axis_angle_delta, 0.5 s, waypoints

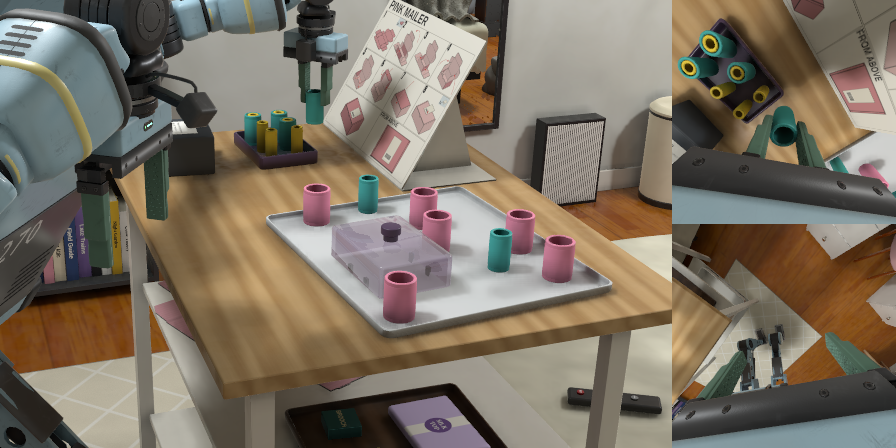R 360 -239 288, 0 0 -100, 0 -100 0, 110. L 240 762 137, 1 0 -100, 97 -23 1, 32. Base. Camera 806 -1110 698, -25 89 -38, 96 28 2

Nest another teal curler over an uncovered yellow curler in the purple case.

right position: 0.0 0.0 0.0; rotation: -0.27 0.96 0.07 0.1
left position: -4.2 2.4 -0.4; rotation: 0.00 0.76 0.65 0.6; gripper: 3.0
base: 0.0 0.0 0.0
